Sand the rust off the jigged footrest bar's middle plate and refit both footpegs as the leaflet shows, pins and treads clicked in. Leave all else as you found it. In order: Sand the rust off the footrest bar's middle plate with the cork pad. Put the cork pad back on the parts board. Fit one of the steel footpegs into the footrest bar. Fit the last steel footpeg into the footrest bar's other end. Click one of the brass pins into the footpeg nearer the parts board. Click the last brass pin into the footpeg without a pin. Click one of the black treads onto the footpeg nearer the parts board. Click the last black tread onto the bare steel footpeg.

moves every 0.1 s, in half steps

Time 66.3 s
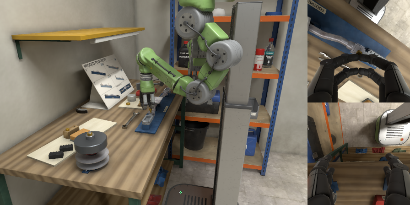C520 R570603652500600500474500403126t518426647i518574647m482574647r482426647e563558577 L490603514500600500526500403000t518506631i518493631m482494631r482507632e546566468

L502514499t500494496i500510494m500512493r500488493
L500522500t500498498i500504497m500505497r500495497
L500526500t500494497i500510495m500511494r500488494
L500534497t500485489i500524482m500525479r500474479
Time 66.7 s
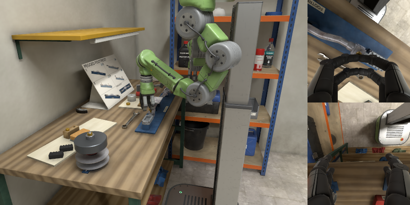C520 R570603652500600500474500403126t518426647i518574647m482574647r482426647e563558577 L490605514500600501526501403000t518505628i518495628m482494631r482506631e546568468

L502540496t500477482i500533468m500535463r500465463
L500536497t500476480i500534465m500536460r500465460
L499536496i500534467m500535461
L499536496t500477482r500465461
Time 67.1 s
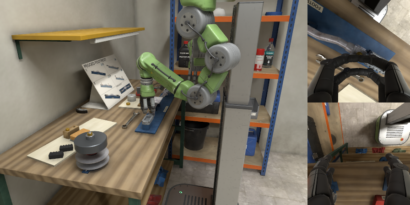C520 R570603651499600500474500403126t518426647i518574647m482574647r482426647e563558577 L490607514500600502526502403000t518505626i518494627m482495630r482505630e546570468

hold
L499536496494498500500
Li500534468
hold
hold
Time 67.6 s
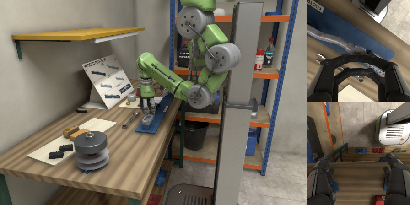C520 R570603651500600500474500403126t518426647i518574647m482574647r482426647e563558577 L490608514501600503526503403000t518505626i518495627m482495630r482505630e546570468

L499516496t500479485i500531473m500532466r500467466
L499498496t500492495i500516489m500518484r500482484
L496482495t500509503i500495501m500495498r500505498
L486470493t500515505i500486503m500485501r500515501
